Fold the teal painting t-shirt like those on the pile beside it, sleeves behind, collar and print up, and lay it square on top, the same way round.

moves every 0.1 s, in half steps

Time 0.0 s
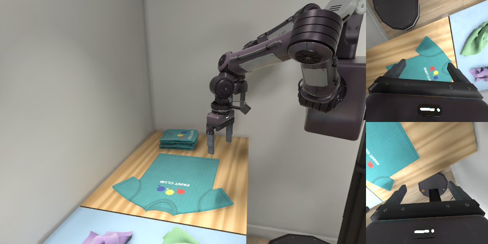C520 R561589524500600500563500577110e638489535 L531600445500600500436500423110e572507386

R503498501 L503498501
B501503503
B505511510
R501500497 L501500497 B509521520
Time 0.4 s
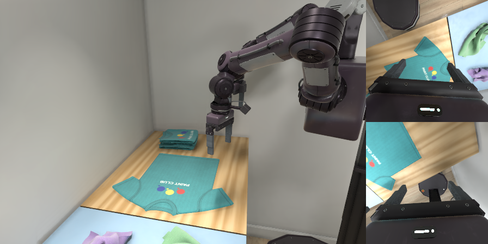C520 R558588521500600500562500579110e635489534 L530599442500600500438499422110e571507384

B513531529
B516540537
B519547543
B520550546
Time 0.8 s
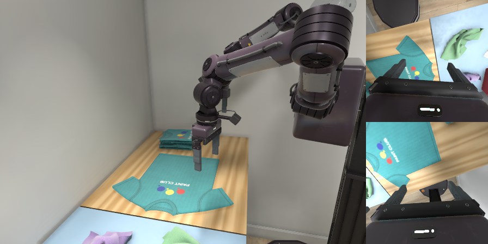C520 R534589498500600500552500585110e612490522 L515600416500600500448500415110e565507366

B520551547
L507496501 B520550546
B518547543
B516541539
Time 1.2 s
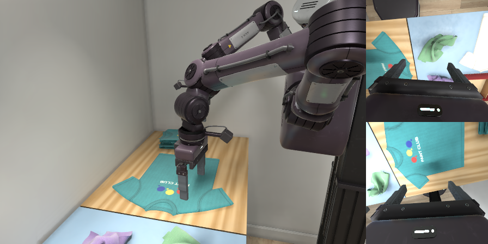C520 R511589468500600500540499592110e585489503 L504600385500600500460500408110e560507342

B513533531
B510524523
B506514513
hold
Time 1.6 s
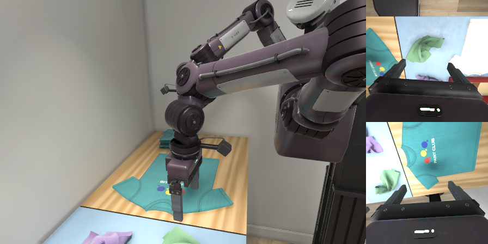C520 R503589455500600501534499594110e572489492 L500600371500600500466500406110e559507329

hold
hold
hold
hold
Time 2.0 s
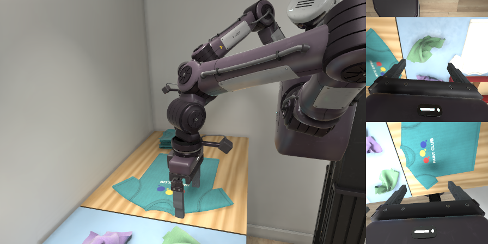C520 R503589456500600500534500594110e572489492 L501600372500600500466500406110e559507329

hold
hold
hold
hold
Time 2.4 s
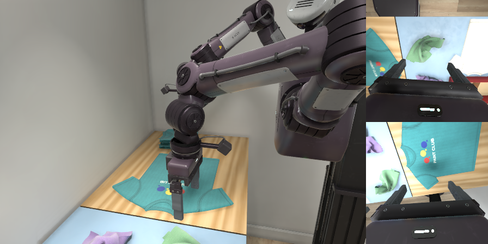C520 R503589456500600500534500594110e572489492 L501600372500600500466500406110e559507329

L503498501
R500500500500506500500
R496500500498512501500
R492498502496518502500
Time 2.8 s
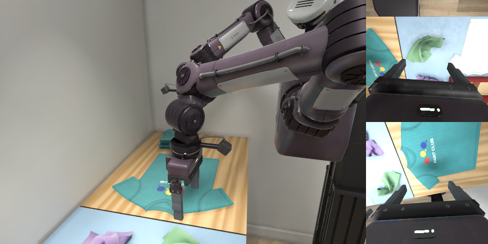C520 R502589455500600499540501592110e571490492 L501600371500600500466500406110e559507329

R489496505497526503500
R488496508495532504500
R484496508493538503500
R478498510493546503500
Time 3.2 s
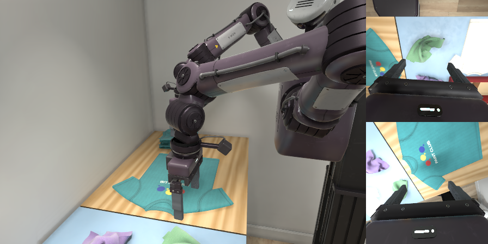C520 R498588457497600496563505577110e569491496 L501600371500600500466500406110e559507329

R475498514492552502500e485512516
R474498516492558502500
R472498520490564502500
R471502524489570501500
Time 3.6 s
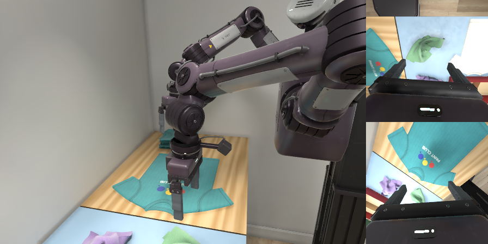C520 R491589460493599491591510540110e566494502 L501600371500600500466500406110e559507329

R470504529488574499500e482522528
R469504534488578497500e484522527
R467506539488582497500e481526531
R469510543487586495500e480530533
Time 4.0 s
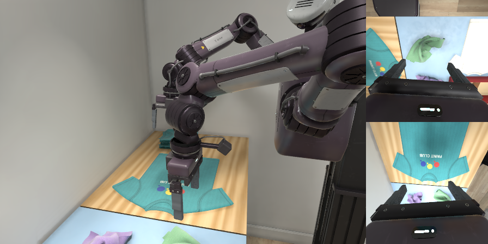C520 R484590468489599487597508478110e562499509 L501600371500600500466500406110e559507329

R470514549487590495500e483530534
R473518556486592493500e485532534
R477520559487594491500e485534534
R481524564487594491500e485536534
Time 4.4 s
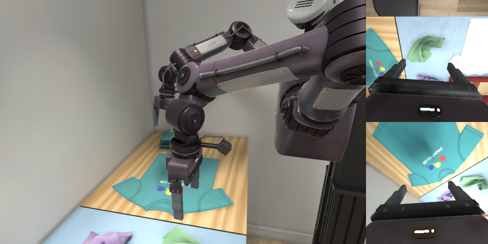C520 R478594479486598486566499424110e559506517 L501600372500600500466500406110e559507329

R484528567487596491500e487536534
R488530569489596490500e488538532
R493532571490594487500e489540529
R499536573490592487500e491540528
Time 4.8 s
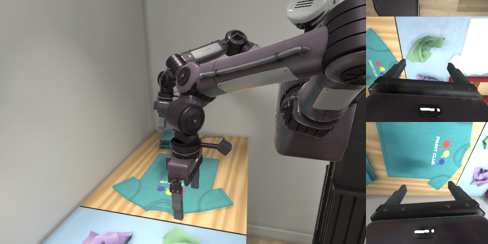C520 R475601494485598488497488401110e558514525 L501600372500600500466500406110e559508329

R503538573492592488500e493538528
R507540574494590487500e494536525
R513540571494586487500e496536524
R518540569495580489500e497536523
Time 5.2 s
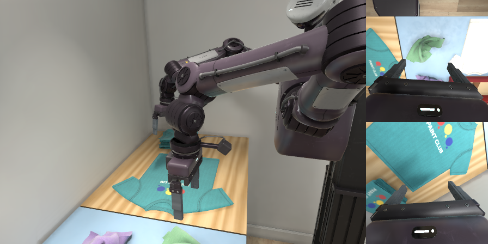C520 R476611512488599493428486432110e557522532 L501600371500600500466500406110e559507329

R522538567498576490500e498534521
R522536562499572489500e499532516
R524534557499566489500e498530514
R526532552500560491500e497528512
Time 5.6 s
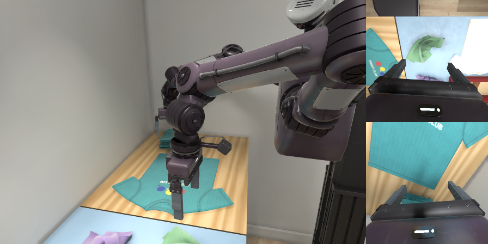C520 R481619526494600496402493480110e558528537 L501600371500600500466500406110e559507329

R525530546501554493500
R526526541501546493500
R523520536501540493500
R520518528502534495500
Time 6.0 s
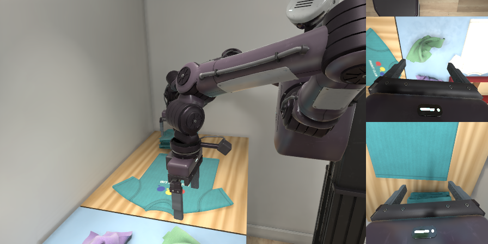C520 R485625533498600499401498511110e559533541 L501600372500600500466500406110e559507329

R516514521503526497500
R514510516501516497500
R509504509501510497500
hold
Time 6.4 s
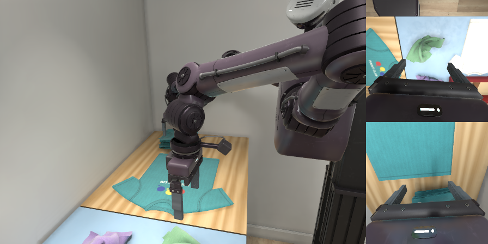C520 R488627537500600500404500526110e559535542 L501600372500600500466500406110e559507329

R504500500500500500500
hold
R503498501
hold
hold
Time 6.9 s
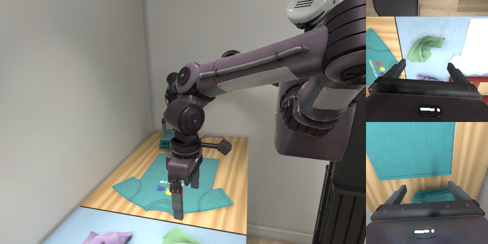C520 R488627537500600500403500526110e559535542 L501600372500600500466500406110e559507329

L500500500503500501500
L498504501507498501500
L496506502511498499500e495524485
L494508501513500500500
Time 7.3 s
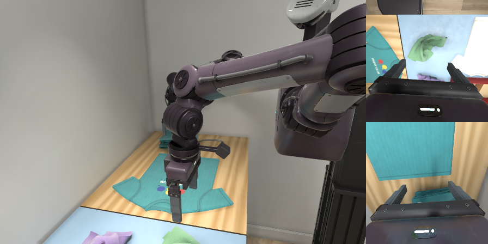C520 R488627537500600500403500526110e559535542 L499601372500600506466506406110e559510327

L490514502516500501500e496540478
L488518508520500500500e492552473
L488524512522500499500e491560471
L486528517524502500500e488566475
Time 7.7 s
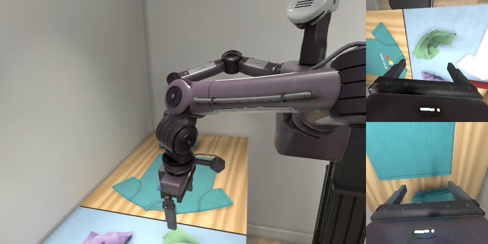C520 R488627537500600500403500526110e559535542 L496606374501598522466521408110e559521321

L485532525526506499500e481574478
L484538536526510499500e472578482
L482542548527512501500e465588490
L483546559527516501500e459590497
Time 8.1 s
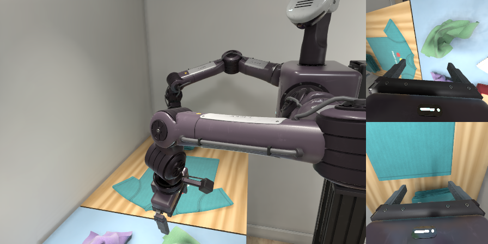C520 R488627537500600500403500526110e559535542 L491615382504591542459540418110e555537317

L485546573526520499500e446586507
L487546583524524500500e440584519
L490542593521528503500e434578528
L491540601518534505500e427564542
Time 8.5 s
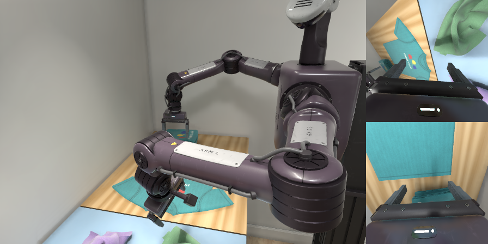C520 R488627537500600500403500526110e559535542 L488626402514582556444553436110e543555321

L494534606514538507500e419552555
L498530605509540509500e417540564
L499528599503542512500e417524573
L499524593500542513500e420502579
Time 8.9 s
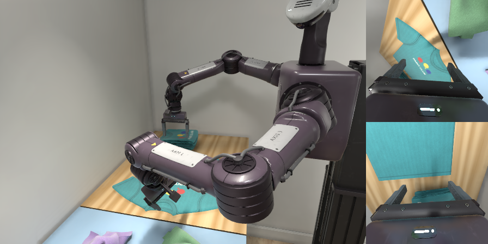C520 R488627537500600500403500526110e559535542 L487633424527580553424552461110e525564335

L496518583496544515500e425490585
L493514571491544519500e431480589
L487510559489542523500e438470590
L479504545487540524500e450458587
